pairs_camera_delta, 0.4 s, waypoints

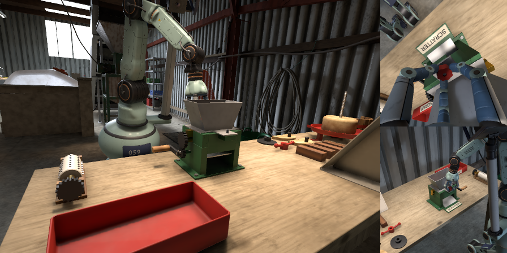R 33 -36 808, 8 99 13, 79 2 -61, 24, tips 0 -19 145, 18 10 146, -18 11 145. Base. Camera 314, 5 -97 -22

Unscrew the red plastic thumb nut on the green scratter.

position x=-5 y=-2 z=+0 rotation rx=+0.5 ry=+2.2 rz=+0.9 grip=+4 thumb thumb_x=+0 thumb_y=-3 thumb_z=+0 index index_x=+2 index_y=+1 index_z=+0 middle middle_x=-2 middle_y=+1 middle_z=+0 | base forward=+0 left=+0 turn_left=+0.0
